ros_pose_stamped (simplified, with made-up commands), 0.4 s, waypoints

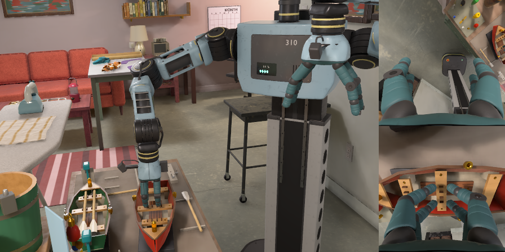R 481 -256 106, 0 0 -100, -80 -60 0, 18, tips 19 -18 131, 19 17 131, -19 17 131, -19 -17 131. L 509 226 470, 0 0 -100, 0 -100 0, 112, tips 19 66 131, 19 -66 131, -19 -66 131, -19 66 131. Base. Camera 1258 401 678, -79 -52 -32, -54 84 -4
right_pose: {position: {x: 0.4806, y: -0.2557, z: 0.1061}, orientation: {x: 0.894, y: -0.447, z: 0.002, w: 0.000}}
right_gripper: {position: 0.0185}
right_thumb: {thumb_x: 0.0187, thumb_y: -0.0175, thumb_z: 0.1307}
right_index: {index_x: 0.0186, index_y: 0.0172, index_z: 0.1311}
right_middle: {middle_x: -0.0186, middle_y: 0.0171, middle_z: 0.1308}
right_ring: {ring_x: -0.0186, ring_y: -0.0170, ring_z: 0.1309}
left_pose: {position: {x: 0.5086, y: 0.2262, z: 0.4698}, orientation: {x: 1.000, y: 0.000, z: -0.001, w: 0.000}}
left_gripper: {position: 0.1117}
left_thumb: {thumb_x: 0.0186, thumb_y: 0.0661, thumb_z: 0.1310}
left_index: {index_x: 0.0186, index_y: -0.0661, index_z: 0.1310}
left_middle: {middle_x: -0.0186, middle_y: -0.0661, middle_z: 0.1310}
left_ring: {ring_x: -0.0186, ring_y: 0.0661, ring_z: 0.1310}
base: {forward: 0.0000, left: 0.0000, turn_left: 0.000}

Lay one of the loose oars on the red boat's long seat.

right_pose: {position: {x: 0.4727, y: -0.2776, z: 0.1353}, orientation: {x: 0.894, y: -0.447, z: 0.000, w: 0.004}}
right_gripper: {position: 0.0194}
right_thumb: {thumb_x: 0.0187, thumb_y: -0.0177, thumb_z: 0.1308}
right_index: {index_x: 0.0186, index_y: 0.0174, index_z: 0.1313}
right_middle: {middle_x: -0.0186, middle_y: 0.0185, middle_z: 0.1309}
right_ring: {ring_x: -0.0186, ring_y: -0.0184, ring_z: 0.1311}
left_pose: {position: {x: 0.5090, y: 0.2264, z: 0.4694}, orientation: {x: 1.000, y: 0.000, z: 0.000, w: 0.000}}
